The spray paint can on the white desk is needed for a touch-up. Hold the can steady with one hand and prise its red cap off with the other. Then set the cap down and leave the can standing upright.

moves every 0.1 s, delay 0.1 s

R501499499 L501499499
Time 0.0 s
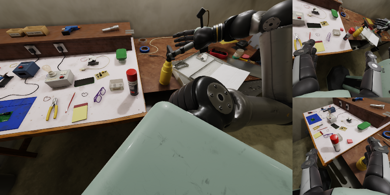C553 R533558367417547530535501594126t500425645i523574647m500574647r477574647e616575294 L405545275533550580592464484126t500576645i523426647m500426647r477426647e383551154

R499503499505497498500t500503500i500496500m500496500r500496500 L505502504500500501500t500496500i500504500m500504500r500504500
R495509499512492495500t500507500i500493500m500493500r500493500 L512506513499501502500t500492500i500508500m500508500r500508500
R492517500520487493500t500510500i500490500m500490500r500490500 L519510524498502503500t500490500i500510500m500510500r500510500
R489523502527482490500t500511500i500490500m500490500r500490500 L526513533498503505500t500490500i500510500m500510500r500510500
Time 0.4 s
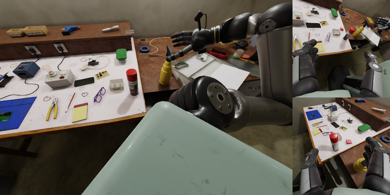C553 R531562367417547529524483596118t500431646i523567647m500567647r477567647e615576294 L409548281533552579592466484118t500569645i523433647m500433647r477433647e381551161

R487526502532479489500t500502501i500499500m500499500r500499500 L530516538498504506500t500495502i500502501m500502501r500502501
R487527501533479489500t500511502i500495501m500495501r500495501e497509498 L530516538498503506500t500503500i500500499m500500499r500500499
R487526500533479489500t500498499i500499499m500499499r500499499 L530515537498503506500t500501500i500502500m500502500r500502500
R487526500534479489500t500501498i500497499m500497499r500497499 L531516536498503506500t500499498
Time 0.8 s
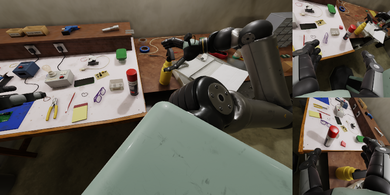C553 R525574368415547525489439578105t500438647i523561647m500561647r477561647e615579292 L422555297533557575594473479112t500567646i523437647m500437647r477437647e377550182

R487526500533479489500t500500498i500499499m500499499r500499499 L530516536498503505500t500496499
R487526500533479490500t500508501i500496501m500496501r500496501 L530516537498503505500t500497500
R487525500533479491500t500518501i500491501m500491501r500491501e498504503 L529515537498503506500t500488502i500507501m500507501r500507501
R487526500533478491500t500501500i500499500m500499500r500499500e498505505 L530516537498503506500t500499500i500501500m500501500r500501500
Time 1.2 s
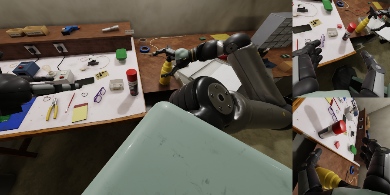C553 R519585368415548521460414532097t500442646i523557647m500557647r477557647e614580292 L435563314532563571595480475105t500562646i523440647m500440647r477440647e378547205

R486526500533478491500t500496498i500503499m500503499r500503499e499502506 L530516537498503506500t500497500i500501500m500501500r500501500
R487525500533479491500t500491498e499500506 L529515536498502505500t500503498i500497499m500497499r500497499
R486525500534478492500t500495499e499500506 L529515536498503505500t500502499
R486525500534478493500t500498500e499500508 L529515536499503506500
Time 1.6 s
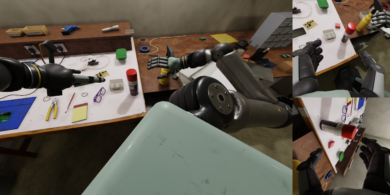C553 R513597369414549517449418474103t500439645i523559646m500559646r477559646e614581294 L448570330530568567595486471103t500561645i523441647m500441647r477441647e385544226

R486526500535478493500e499500509 L530516538499503506500
R487526500534478493500e499499510 L530515537498503505500
R487525500533478493500e499497512 L529514536498503505500
R486525500534478494500e502485515 L529515537499503506500
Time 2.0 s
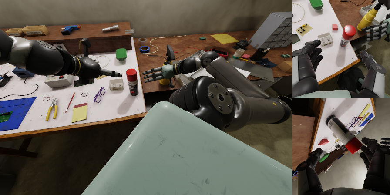C553 R507609369414549513460450423104t500438645i523560646m500560646r477560646e613580298 L461577347528572563594493467104t500561645i523440646m500440646r477440646e397541244

R487524500532480495500e503482515 L527514535499502505500
R489523499530481495500e500490515 L525513532499502505500
R491518500524484496500e498498513 L521510525499502504500e531490523
R493512499518488497500 L516507518499502503500e525486516
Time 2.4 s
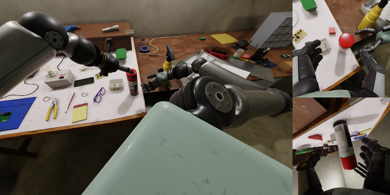C553 R501619369414550509483490402104t500438645i523560646m500560646r477560646e613576304 L472584361525576560593499463104t500561645i523440646m500440646r477440646e412537257

R495507499511493498500 L509503511e516489509
Le507496504
R500499498501500500500
hold
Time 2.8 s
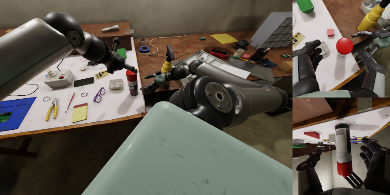C553 R500621369414550509489500401104t500438645i523560646m500560646r477560646e613575306 L474585364524577559593500462104t500561645i523440646m500440646r477440646e416535259

hold
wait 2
R500498498 L501498498
L501498497
hold
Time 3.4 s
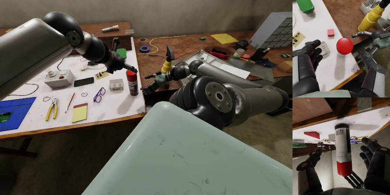C553 R500621369414550509489500401104t500438645i523560646m500560646r477560646e613575306 L474585364524577560593500463104t500561645i523440646m500440646r477440646e415535259

R501499499
hold
R498499499t500503500i500497500m500497500r500497500 L501501499t500497500i500502500m500502500r500502500
R489501499t500506500i500494500m500494500r500494500 L503507502t500494500i500505500m500505500r500505500e505496502
R480504500 L505514504i500505500m500505500r500505500e507494503
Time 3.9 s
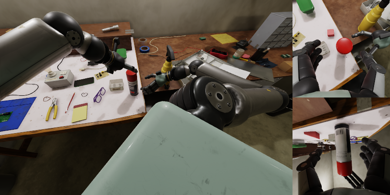C553 R499621369414550509489500401102t500439645i523559646m500559646r477559646e612576307 L475585364524577560593500463102t500560645i523441646m500441646r477441646e416534259

R474506500501499500500i500494500m500494500r500494500 L505518506i500506500m500506500r500506500e508502506
R471506501i500494500m500494500r500494500 L505520507i500506500m500506500r500506500
R470506501i500494500m500494500r500494500 L505522508i500506500m500506500r500506500
R472506501t500502500i500494500m500494500r500494500e488505524 L504519508t500498500i500506500m500506500r500506500
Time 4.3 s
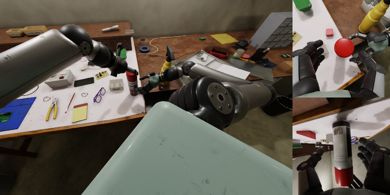C553 R488624370414550509490500400090t500444645i523551646m500551646r477551646e608578317 L477594368524577559593500462091t500556645i523447646m500447646r477447646e419537262

R476504501t500504500i500494501m500494501r500494501e488507520 L503516506t500497500i500506500m500506500r500506500
R483502500t500505500i500494501m500494501r500494501e491503515 L503511503t500496500i500506500m500506500r500506500
R492500499t500505500i500494500m500494500r500494500 L501505500t500496500i500505500m500505500r500505500
Rt500505500i500495500m500495500r500495500 Lt500495500i500505500m500505500r500505500
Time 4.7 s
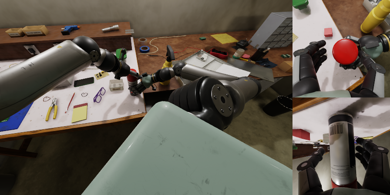C553 R479626370414550509490500400080t500447645i523545647m500545647r477545647e604579323 L478600370524577559593500463082t500554645i523454646m500454646r477454646e421540263

Rt500505500i500495500m500495500r500495500 Lt500495500i500505500m500505500r500505500
Rt500505500i500495500m500495500r500495500 L501499499t500495500i500505500m500505500r500505500
Rt500505500i500500499m500495500r500495500 Lt500495500i500505500m500505500r500505500
Rt500505500i500501500m500495500r500495500 Lt500495500i500505500m500505500r500505500
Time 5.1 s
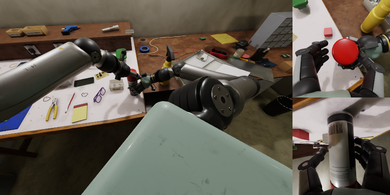C553 R479626370414550509490500401071t500452645i523540647m500540647r477539647e604579323 L478601371524577560593500463072t500549645i523459646m500459646r477459646e421540264

Rt500505500m500500499r500495500 Lt500501500i500505500m500505500r500505500
Rt500505500m500501500r500495500 Lt500501500i500505500m500505500r500505500
Rt500505500m500501500r500495500 Li500505500m500505500r500505500
Rt500505500r500495500 Li500505500m500505500r500505500
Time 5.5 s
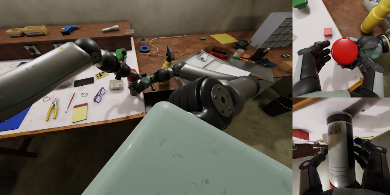C553 R479626370414550509490500401065t500457645i523542647m500540646r477534647e604579323 L478601371524577560593500463067t500549645i523465646m500465646r477465646e421540263

Rt500505500r500500499 Li500505500m500505500r500505500
Rt500505500 Li500505500m500505500r500505500
Rt500506499i500497500m500497500r500496499 Li500505500m500505500r500505500
Rt500515497i500491499m500491499r500489498 L500499498i500505500m500499500r500505500
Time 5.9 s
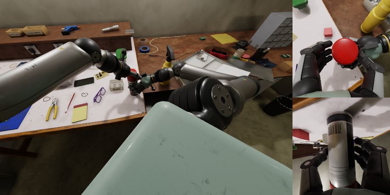C553 R479626371414550509490500401062t500460645i523542647m500540647r477535646e604579323 L478601371524577560593500463063t500549645i523470646m500469647r477470646e421540263

Rt500524494i500486498m500485498r500483497 Li500505500m500499500r500505500
Rt500525494i500487498m500485498 Li500505500r500505500
Rt500527493i500486498m500484497r500482496 Li500499500r500505500
Lt500497500i500501500m500501500r500500499
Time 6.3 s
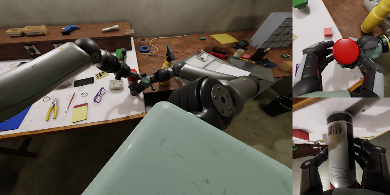C553 R479626370414550509490500401058t500462644i523539646m500537646r477532646e604579323 L478601371524577560593500463064t500550645i523473647m500469647r477475647e421540263

Lt500486500i500505499m500506499r500504499
Rm500485498r500483497 Lt500475498i500511497m500511498r500509498
Lt500469496i500515496m500514497r500513497
Lt500471495r500513496
Lt500471495i500516496m500514497r500514496
R501499499
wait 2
L499498499
L499497499499500498500
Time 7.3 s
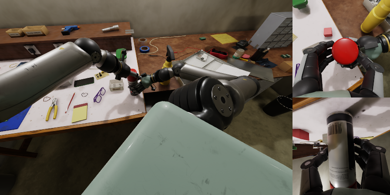C553 R479626370414550509490500401058t500462644i523539646m500537646r477532647e604579324 L478601371524577559593500463059t500547645i523474647m500470646r477476646e421540263

L498496499499500496500e500497500
L498495499499500495500e500492499
L499494499499500495500e500493499
L498494498498500496500e500496499
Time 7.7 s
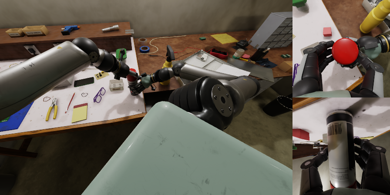C553 R479626371414550509490500401058t500462644i523539646m500537646r477531647e604579323 L478599371528576558593494463059t500547645i523474647m500470647r477476646e421537263

L500493498e502495500
L501491498500500501500e504490500
L502486498502500503500e506486501
L502482498502500505500e508482500
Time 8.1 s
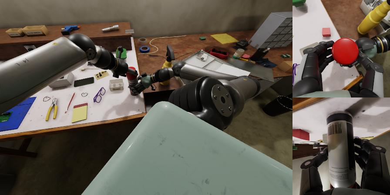C553 R479626370414550509490500401058t500462644i523539646m500537646r477531647e605579323 L478596371529577557592493463059t500547645i523474647m500470647r477476646e421533262

L502481497502500505500e508483500
L502484497502500504500e506488500
L501489498501500503500e505494501
hold
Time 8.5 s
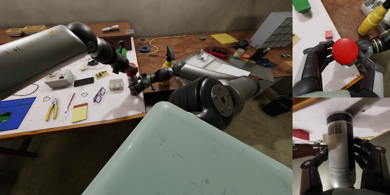C553 R479626371414550509490500401058t500462644i523539646m500537646r477531647e604579323 L478590370524577560593500463059t500547645i523474647m500470647r477476646e423528262

hold
Rt500525494i500487499m500486498r500485496 L499500497
Rt500512498i500494499m500493499r500493498 L493499489
Rt500499500i500500501m500500501r500500501 L486499480
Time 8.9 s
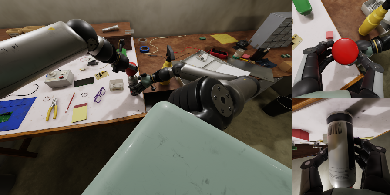C553 R479626370414550509490500401058t500462644i523539646m500537646r477531647e604579323 L478589370524577559593500463059t500547645i523474647m500470647r477476646e421528261

Ri500501500m500501500r500501500 L477500470
L472502463
Rt500499500i500501500m500501500r500501500 L470508461
Ri500501500m500501500r500501500 L473516464
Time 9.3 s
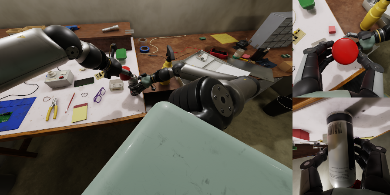C553 R479626371414550509490500401062t500460645i523540646m500539647r477533647e604579323 L467590357524576560593501463059t500547645i523474647m500470647r477476646e406528250

R500499499t500495500i500505500m500505500r500506500 L477526470
Rt500491500i500508500m500508500r500512499 L482535476500500499500
Rt500488500i500511500m500511500r500515499 L489542484
Rt500488500i500512500m500512500r500515499 L494546491
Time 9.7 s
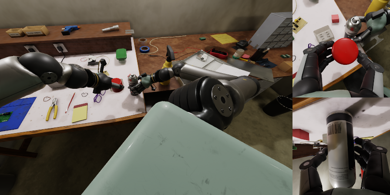C553 R479626371414550509490500401072t500455645i523546647m500544647r477540647e605579324 L458603346524576560593500463059t500547645i523474647m500470647r477476646e396537242

Rt500488500i500512500m500512500r500514500 L498546496
Rt500488500i500512500m500512500r500513500 L498547497
Ri500507500m500507500 L499544498
Rt500495500i500503500 L499538498e504514506
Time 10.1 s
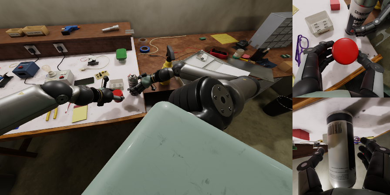C553 R479626371414550509490500401099t500442645i523560647m500558647r477557647e604579323 L457624344524577560593500463059t500547645i523474647m500470647r477476646e395549242

Ri500499500 L500530498e507500509
L500519498e506495507
L499510498e504497505
hold
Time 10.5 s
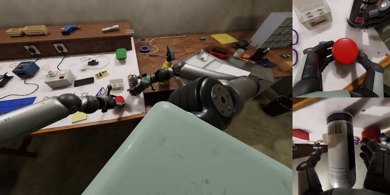C553 R479626371414550509490500401103t500439645i523560647m500560647r477560647e604579323 L457636344524576560593500463059t500547645i523474647m500470647r477476646e397548245

hold
hold
hold
L501501499
L501504499
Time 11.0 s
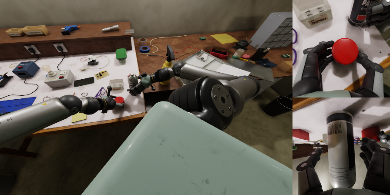C553 R479626371414550509490500401104t500438645i523560647m500560647r477560647e605579324 L457636344524576560593500463059t500547645i523474647m500470647r477476646e398548245

L500505499
L500505499
L500499499
hold
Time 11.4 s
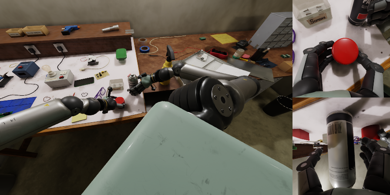C553 R479626371414550509490500401104t500438645i523560647m500560647r477560647e604579324 L457637344524576560593500463059t500547645i523474647m500470647r477476646e398549245

L500499499
hold
hold
hold
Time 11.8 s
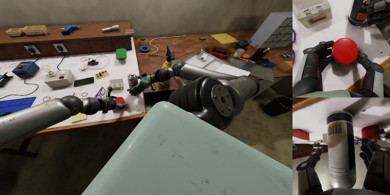C553 R479626371414550509490500401104t500438645i523560647m500560647r477560647e605579324 L457637344524576560593500463059t500547645i523474647m500470647r477476646e398548245

R507497498 Lt500474496i500514496m500513497r500512497
R515495497 Lt500488499i500507498m500506499r500506499
R522494496 L500499498t500501500i500500501m500499500r500500501
R527492495 Li500499500r500499500
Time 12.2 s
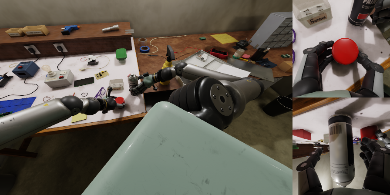C553 R485624370414550509490500401104t500438645i523560647m500560647r477560647e607578319 L457637344524576560593500463061t500548645i523474647m500470647r477475647e398548245

R529492495e511498476 Li500499500m500499500
R529492496e509498477 Lt500500501i500499499m500499500r500499499
R528492496e509496478 Lt500501500i500498500m500498500r500498500
R528492496e508494480 L499497499t500505500i500493500m500493500r500493500
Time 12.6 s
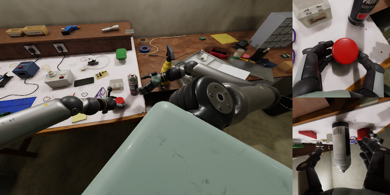C553 R497621369414550509490500401104t500438645i523560647m500560647r477560647e612576308 L457637344524576560593500463064t500550645i523472647m500468647r477473646e398549245

R526493496 L497486497t500509500i500487500m500487500r500486500
R524493496 L494472495t500511500i500482500m500484500r500481500
R518495496 L491465492t500512500i500480500m500484500r500478500
R513496497e504490494 L488462491t500511500i500482500m500486500r500481500
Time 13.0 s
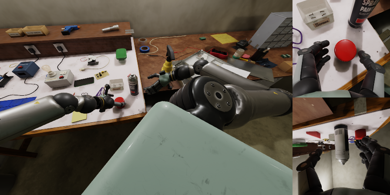C553 R507619368414550509490500401104t500438645i523560647m500560647r477560647e615573300 L454628342524576560593500463089t500559645i523455647m500453647r477456647e395542242

R507497499e503492497 L485461490t500510500i500485499m500487500r500484500
Re501497500 L484464489t500508500
L486470490
L489477492t500501500
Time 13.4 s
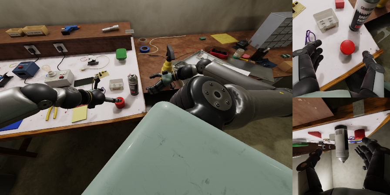C553 R509618368414550509490500401104t500438645i523560647m500560647r477560647e616571300 L447612339524576560593500463111t500569645i523441647m500441647r477441647e391532234

L495488495t500499500
Lt500497500
Lt500497499
Lt500496499
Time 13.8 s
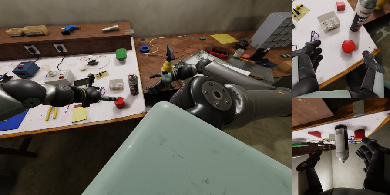C553 R509618368414550509490500401104t500438645i523560647m500560647r477560647e616571300 L446609338524576560593500463109t500567645i523441646m500440647r477440647e391530232

hold
Lt500497500
R500499498 Lt500497500
hold
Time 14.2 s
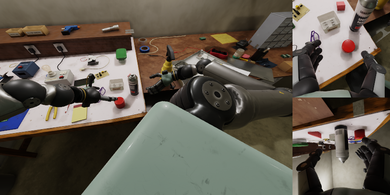C553 R509618368414550509490500400104t500438645i523560647m500560647r477560647e616571300 L446610338524576560593500463106t500564645i523441646m500440647r477440647e391530232

R500499498
hold
hold
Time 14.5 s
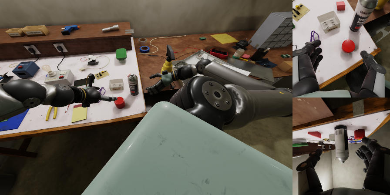C553 R509618367414550509490500401104t500438645i523560647m500560647r477560647e616571299 L446610338524576560593500463104t500562645i523441646m500440647r477440647e391530232

hold
hold
hold
hold
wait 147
done
